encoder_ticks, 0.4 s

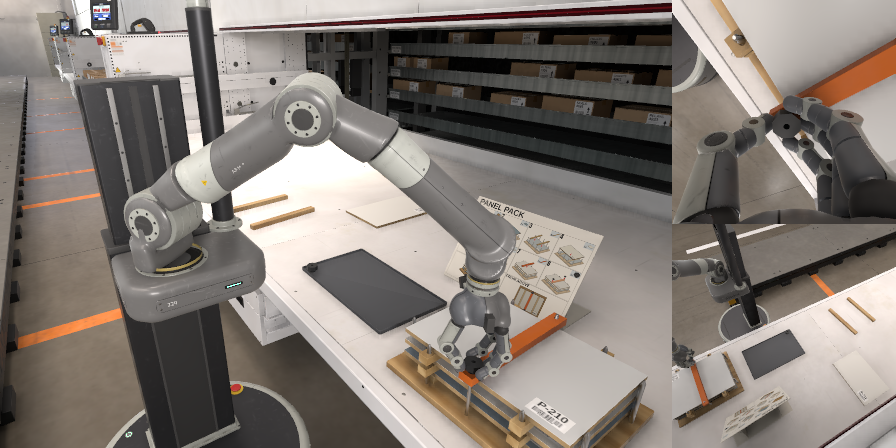R joints -40 50 11 83 -27 56 -18, 490 469 717, 0 0 -100, 52 85 0, 31, tips 0 -25 176, 30 7 174, 0 30 178, -30 9 174. Torso joints 623. Base. Camera 958 -152 1342, -78 49 -39, 54 84 -1
1592,2619,2176,2991,1743,2688,1841,31,0,-25,176,30,7,174,0,30,178,-30,9,174,623,0,0,2048

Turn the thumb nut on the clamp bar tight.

1505,2617,2046,2980,1876,2691,2342,17,0,-4,167,30,7,174,0,13,174,-30,9,174,623,0,0,2048
